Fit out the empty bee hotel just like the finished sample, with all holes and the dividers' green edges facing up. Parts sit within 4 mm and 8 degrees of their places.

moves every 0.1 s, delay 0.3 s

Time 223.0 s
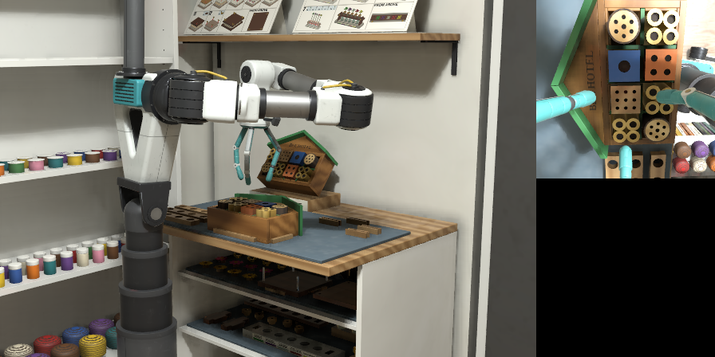C510 R488592770497600499404497471086t500451699i543525700m458524700e548536706

R516493461
R512500471
R506502483499500499500
hold
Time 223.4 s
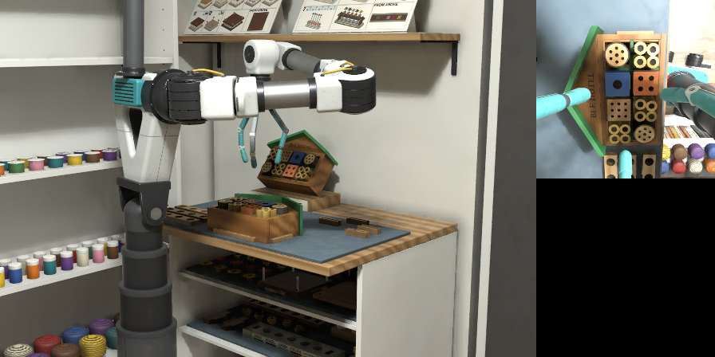C510 R494582758499600501404499471090t500449699i544526700m456525700e548530691

hold
hold
hold
hold
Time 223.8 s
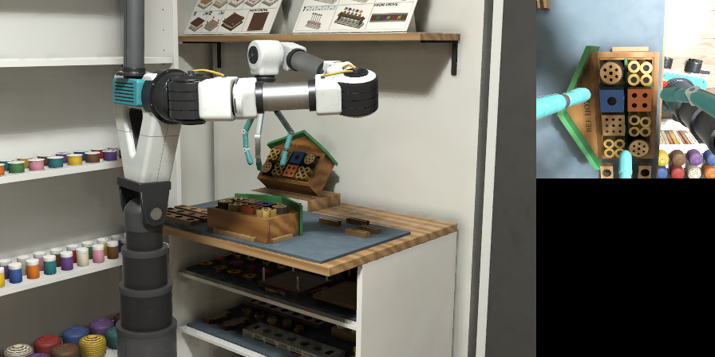C510 R496583754500600500404500471090t500449699i544526700m456525700e548531685

hold
hold
hold
hold
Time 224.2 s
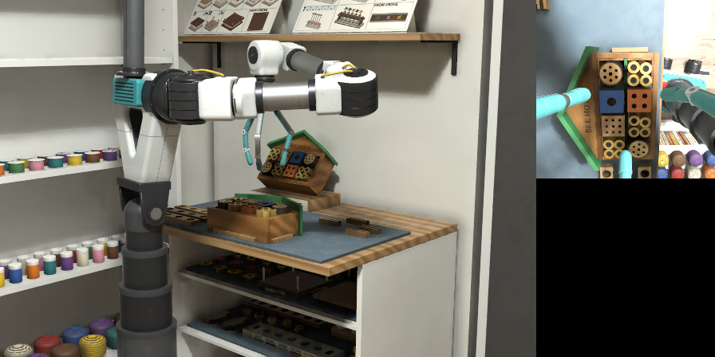C510 R496583754500600500404500471090t500449699i544526700m456525700e548531686

hold
hold
hold
hold
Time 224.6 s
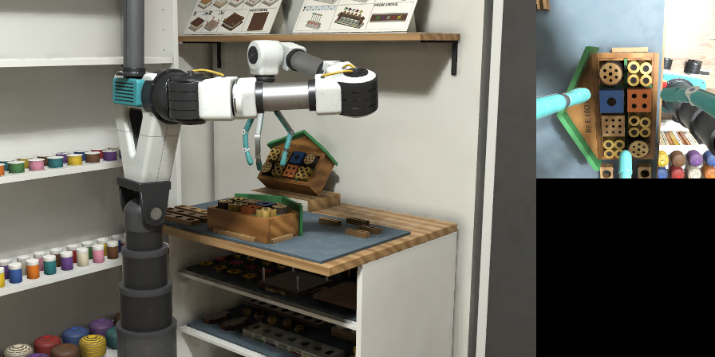C510 R496583754500600500404500471090t500449699i544526700m456525700e548531686

done
